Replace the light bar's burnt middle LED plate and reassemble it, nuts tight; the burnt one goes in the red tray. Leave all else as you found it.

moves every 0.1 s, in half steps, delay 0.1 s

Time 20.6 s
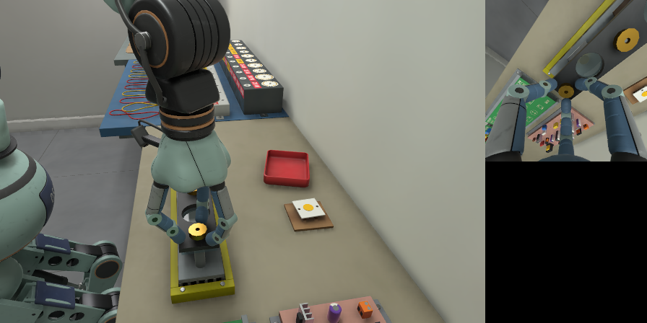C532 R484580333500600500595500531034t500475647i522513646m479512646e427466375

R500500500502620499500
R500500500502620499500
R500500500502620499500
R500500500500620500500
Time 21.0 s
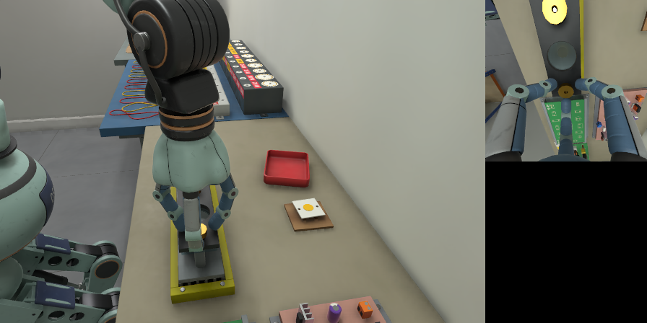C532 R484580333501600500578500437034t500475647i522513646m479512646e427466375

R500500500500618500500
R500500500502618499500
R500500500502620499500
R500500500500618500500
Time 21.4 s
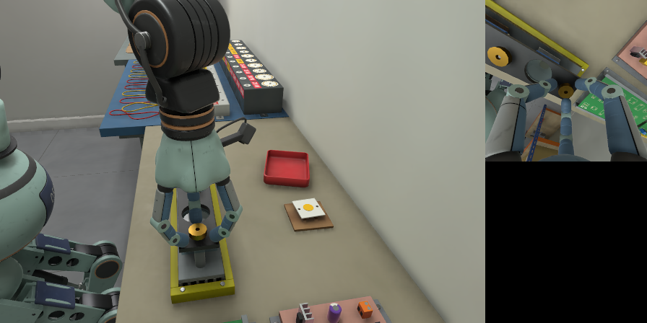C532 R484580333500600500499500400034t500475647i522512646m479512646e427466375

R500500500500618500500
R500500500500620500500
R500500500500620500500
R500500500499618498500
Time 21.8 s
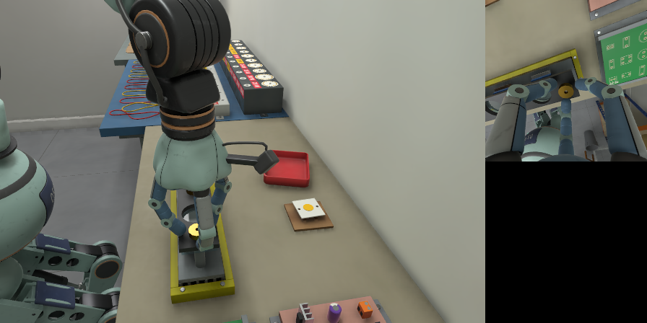C532 R484580333500600500422500438034t500475647i522513646m479512646e427466375

R500500500499618498500t500506500i496498500m504498500
R500500500502618499500
R500500500502612499500t500506500i496498500m504498500
R500500500500570500500t500506500i496498500m504497500
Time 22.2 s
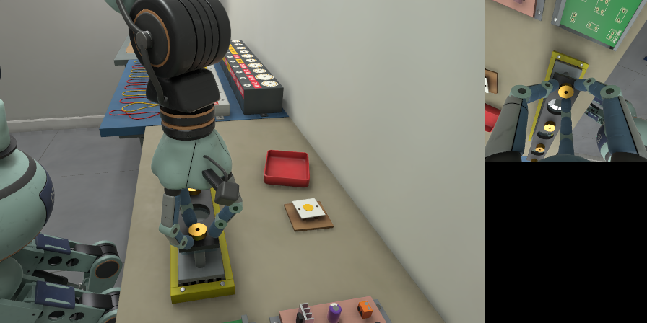C532 R484580333500600500402500522026t500480647i519511646m482511646e427466375

R498500501500514500500t500506500i496498500m504497500
R498500501500454500500t500500499i496497500m504497500
R500500500498406501500t500505497i496498498m504498498
R500502500498384501500t500511494i490494494m511494494
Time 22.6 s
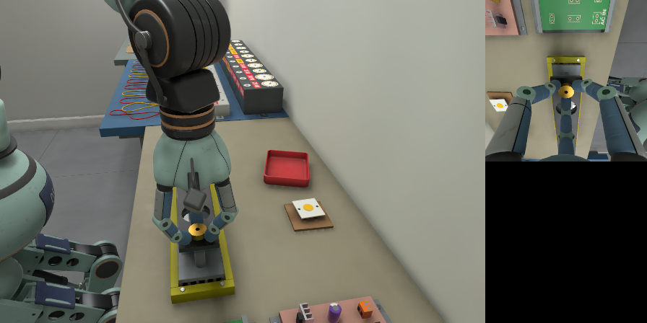C532 R484579333500600500404500526021t500482648i516510647m484509647e427466375

R500500500500384500500t500517492i484490490m517491489
R498500501500384500500t500517492i483489490m519490489
R498500501498382501500i483490490
R500498500498382501500
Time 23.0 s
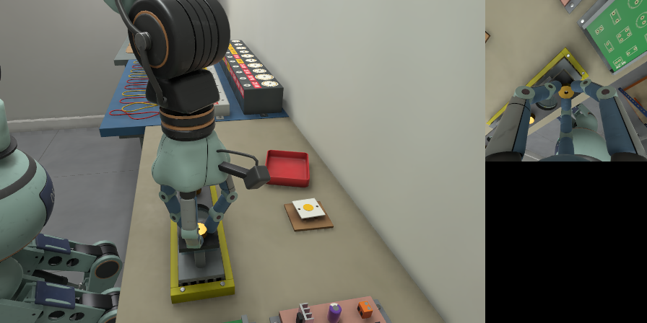C532 R484580333501600500425500434018t500483646i516508646m485509646e427465375

R500498500498380501500i482491490m517489490
R499498498500380500500
R499498498501384502500
R499500498498382501500
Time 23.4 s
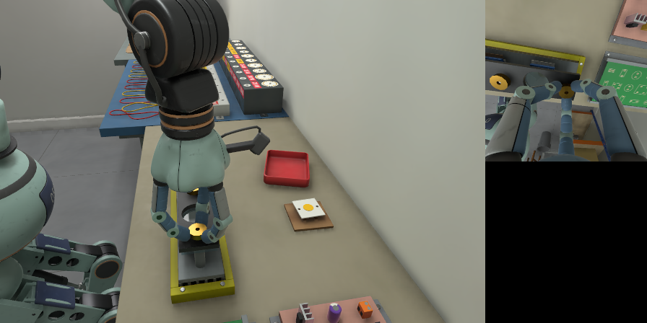C532 R484580333501600500505500400018t500483646i515508646m485509646e427466375

R500498500498382501500
R500498500500382500500
R501500497500384500500m518488489
R501498497498380501500
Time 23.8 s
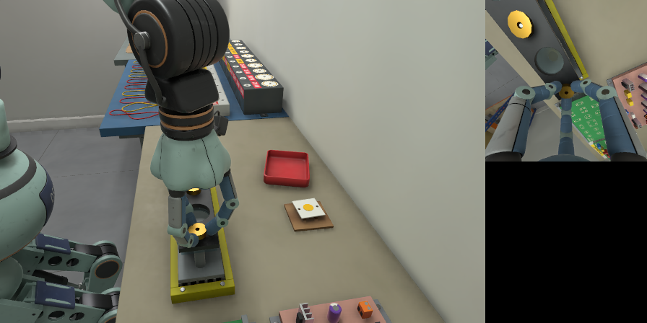C532 R484580334501600501580500440018t500484646i515508646m485509646e427465375

R502498499498380501500
R502500499500382500500
R502498499500382500500
R502498499498384501500
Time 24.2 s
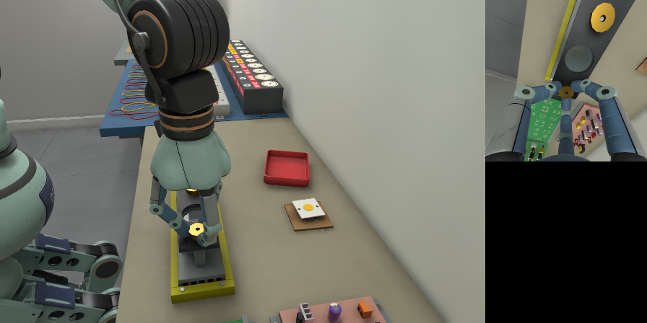C532 R484580333500600501597500526018t500483646i515508646m485509646e427466375

R500500500498382501500
R500498500500380500500
R500498500500382500500
R501500502498380501500
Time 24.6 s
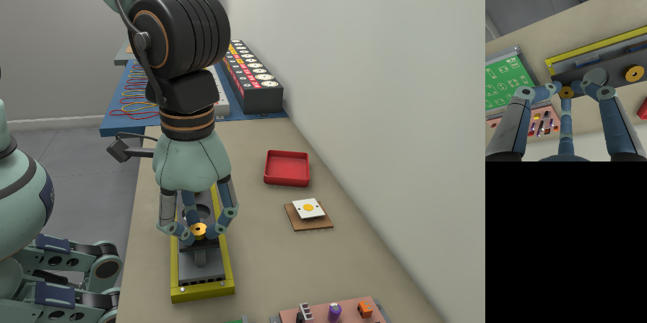C532 R484580333500600501551500586018t500484646i515509646m485509646e427466375

R501498502498382501500t500512495i487493493m514491492
R501498502500382500500t500504499i495498498m505497498
R500500500500388500500t500499500i501501500m499501500
R498500501498430501500t500497499i503502500m497502500
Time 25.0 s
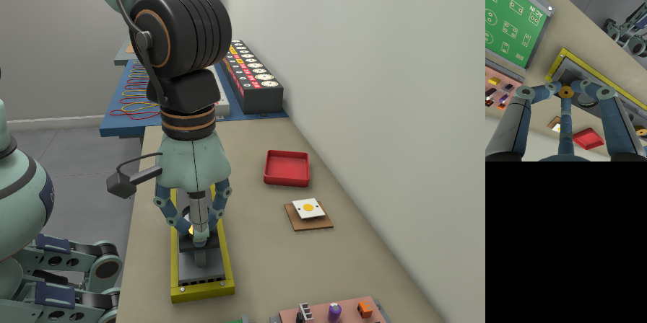C532 R484579333500600500456500590020t500482647i516509646m484509647e427466375

R499500503500474500500t500496499i504502500m496503500
Rt500494499i505503500m495503500
R500500500500500500500t500494500m497502500
Rt500497500
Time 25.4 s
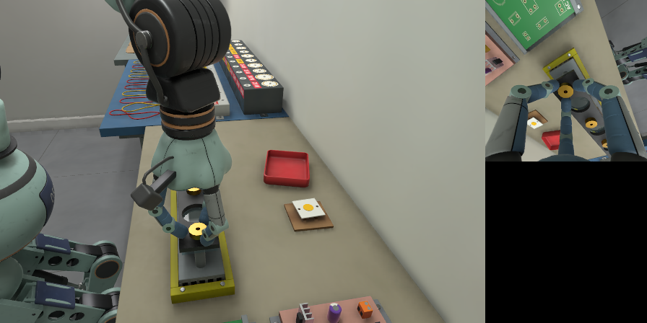C532 R484579334500600500438500578031t500477646i520511646m480512647e427466375

hold
R500500500500502500500t500501500
R499500498500514500500
R501500497500534500500
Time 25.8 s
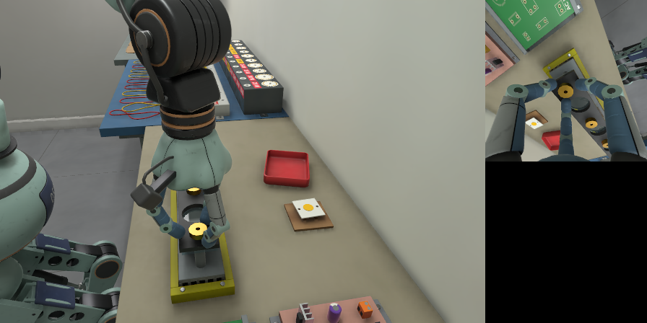C532 R484579333500600500439500579033t500475646i521512646m479512647e427466375

R502500499500564500500
R500500500500592500500
R500500500502604499500
R500500500502606499500
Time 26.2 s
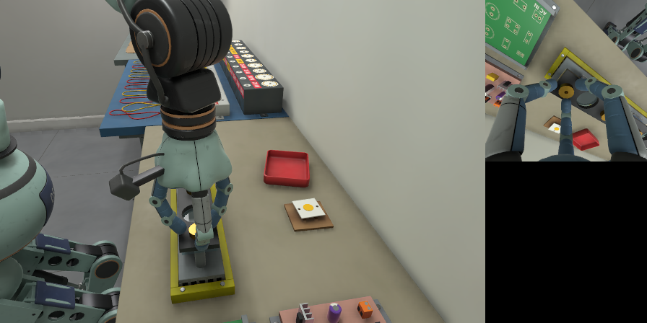C532 R484579333500600500489500599033t500475646i521513646m479512647e427466375

R500500500500606500500
R500500500500606500500
R500500500500608500500
R500500500502608499500
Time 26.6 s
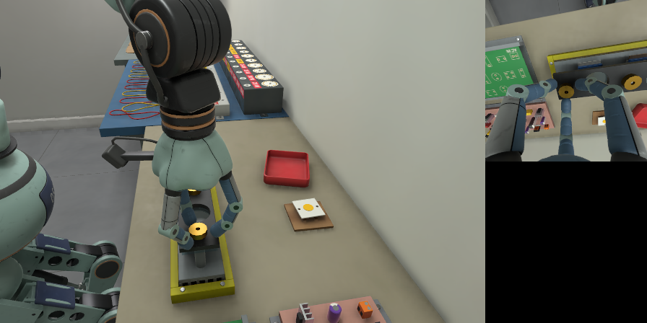C532 R484579333500600500564500577033t500475646i521513646m479512647e427466375

R500500500502608499500
R500500500500610500500
R500500500500606500500
R500500500502606499500
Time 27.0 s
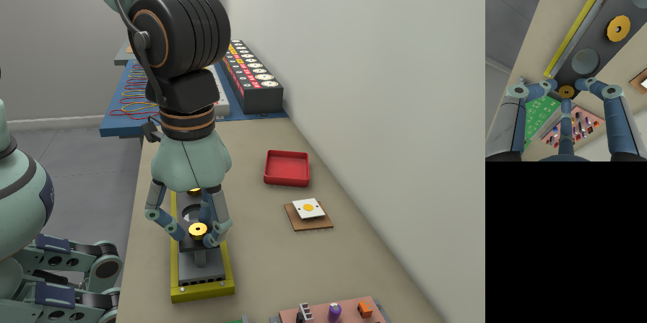C532 R484579333500600500600500506033t500475646i521513646m479512647e427466375

R500500500502608499500
R500500500500608500500
R500500500500606500500
R500500500500606500500
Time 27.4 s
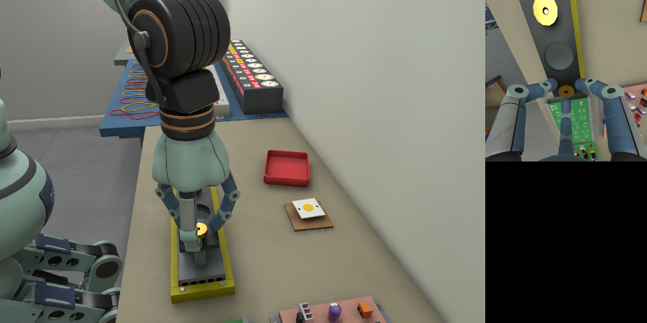C532 R484579333500600500573500432033t500475646i521513646m479512647e427466375

R500500500499610498500
R500500500501606497500
R500500500502606499500
R500500500500606500500
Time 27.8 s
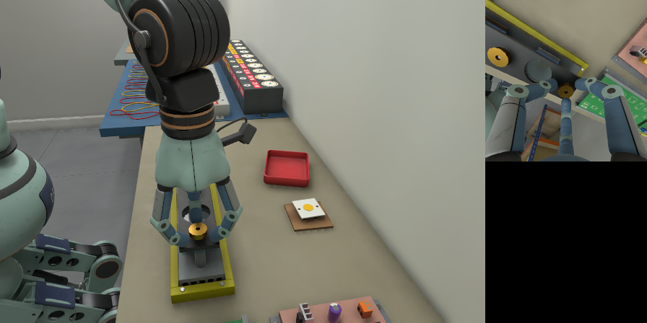C532 R484579333501600500501500400033t500475646i521513646m479512647e427466375

R500500500500606500500
R500500500502608499500
R500500500502608499500
R500500500500606500500
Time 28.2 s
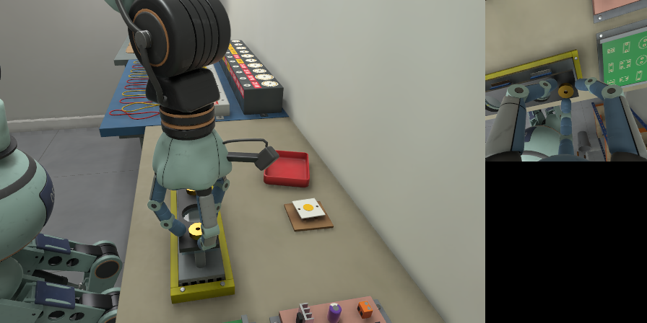C532 R484579333500600500429500430033t500475646i521513646m479512647e427466375

R500500500500608500500
R500500500500606500500t500504500i497498500m504497500
R500500500500608500500
R500500500500600500500t500504500i497498500
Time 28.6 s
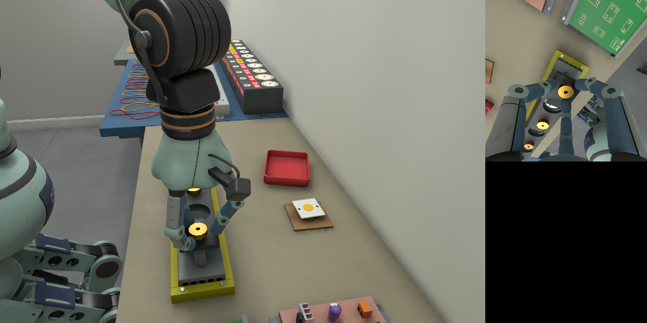C532 R484579333500600500400500504030t500477646i520512646m481511647e427466375

R500500500500562500500t500504500i497498500m504498500
R500500500500514500500t500504500i497498500m504498500
R500500500500458500500t500504500i497498500m501500500
R500500500500412500500t500499500i496498500m500500499
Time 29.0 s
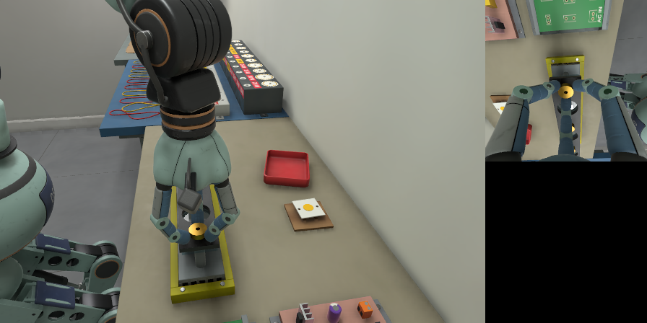C532 R484579333500600500406500535022t500481647i517510646m484510647e427466375

R500500500500392500500t500502499i498499499m504498498
R500500500498390501500t500506497i494496496m510494495
R501500502498388501500t500511495i489493493m514492493
R501500502500390500500t500512495i488492494m515492493
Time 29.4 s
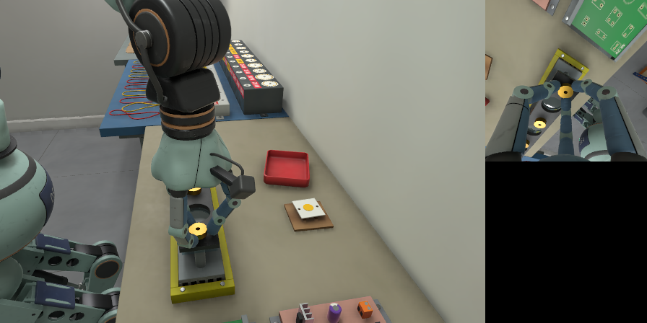C532 R484579333500600500405500467021t500481646i516510646m484509646e427466375

R500500500500388500500i488492494
R500500500500390500500t500510496m513491493
R500500500500390500500
R500500500500390500500
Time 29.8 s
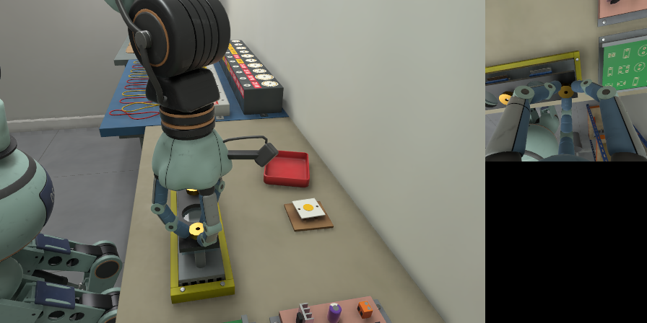C532 R484579333500600500460500408019t500483646i515509646m485509646e427465375

R500500500498390501500
R500500500498390501500
R500500500500390500500
R500500500500392500500
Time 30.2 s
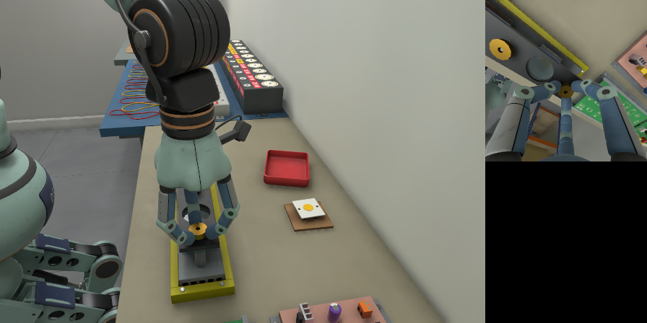C532 R484579333501600500550500413019t500483646i515509646m485509646e427465375

R500500500498390501500
R500500500498388501500
R500500500500390500500
R499500498500392500500
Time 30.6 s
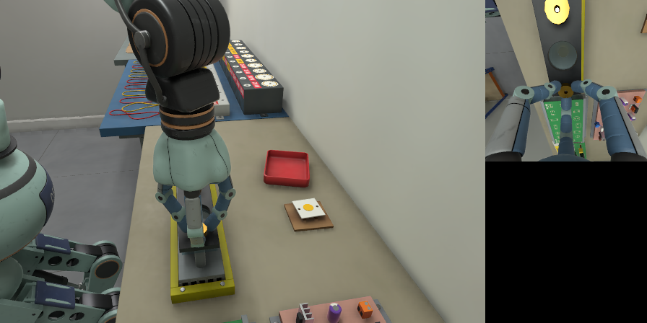C532 R484579333501600500598499478019t500482646i515509646m485509646e427466375

R499500498498390501500
R500500500498390501500t500511495m512491493
R500500500498392501500
R500500500498392501500
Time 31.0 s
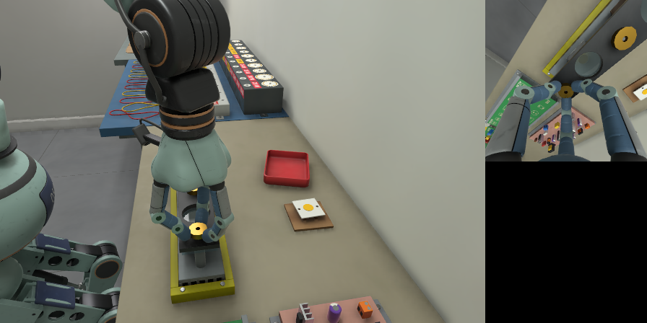C532 R484579333500600501587499549019t500483646i515509646m485509646e427466375

R500500500498390501500
R500502500500392500500
R500502500500392500500
R500500500498390501500t500508496i491494495m509493495
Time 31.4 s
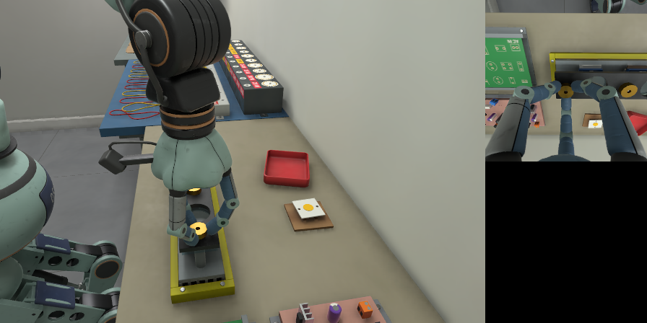C532 R484579333500600501514499599019t500483646i515509646m485509646e427466375

R502500499498390501500t500503499i497498499m503498499
R502502499498398501500t500499500i501501500m499501500
R500502500500436500500t500497500i503501500m497502500
R500502500t500495500i504502500m496502500
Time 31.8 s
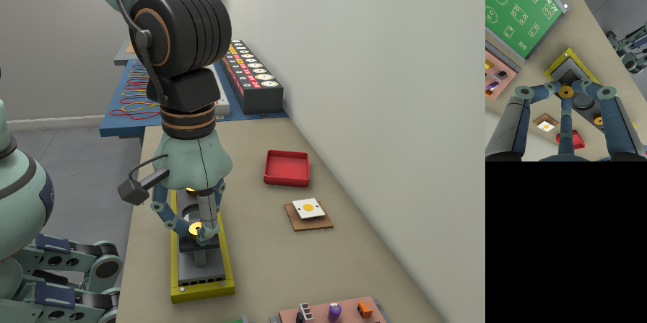C532 R484579333500600500441500581022t500481646i516510646m484510647e427466375

R500500500500496500500t500494500i505502500m494503500
Ri503502500m496502500
R500500500t500498500
hold
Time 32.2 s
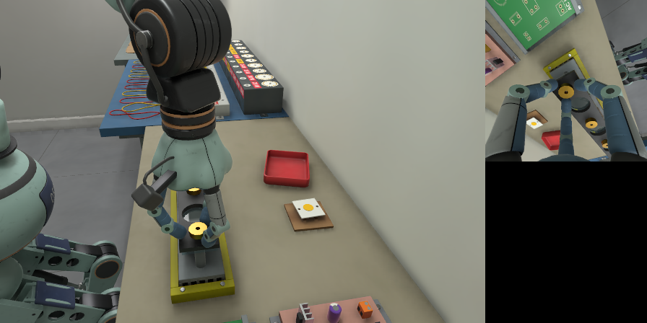C532 R484579333500600500437500578033t500475647i521512646m479512646e427466375

R500500500500504500500
R500500500500516500500
R500498500500532500500
R500498500500564500500
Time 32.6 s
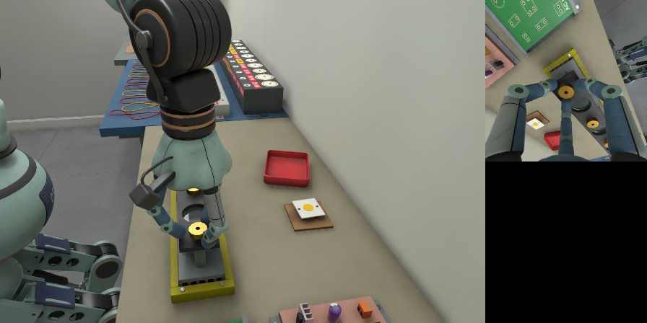C532 R484579333500600500444500583033t500475647i521512646m479513646e427466375

R500500500500594500500
R500500500502606499500
R500500500502610499500
R500500500500610500500
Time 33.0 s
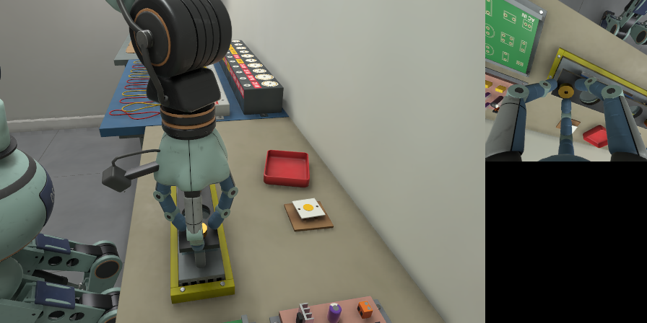C532 R484579333500600500511500599033t500475647i521512646m479513646e427466375

R500500500500610500500
R500500500502612499500
R500500500502610499500
R500500500502610499500
